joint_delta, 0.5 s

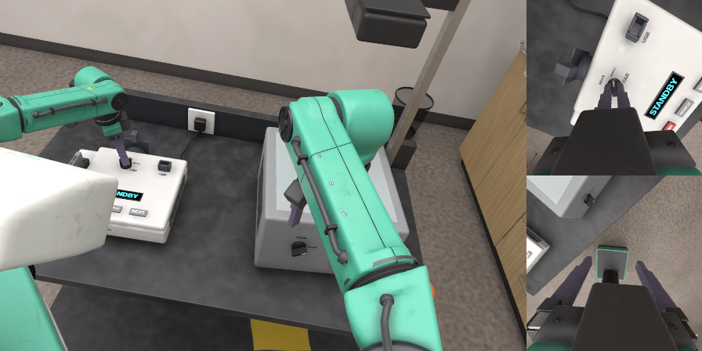R joints 115 11 -93 78 114 -97 67, 484 11 1150, 0 0 -100, 0 -100 0, 80. L joints 20 82 -29 75 89 -70 -24, 408 574 904, 17 -4 -99, -22 -98 0, 9. Torso joints 805. Camera 135 -199 1642, 52 51 -69, 78 -61 13

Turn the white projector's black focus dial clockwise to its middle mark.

L503496501495498496490515
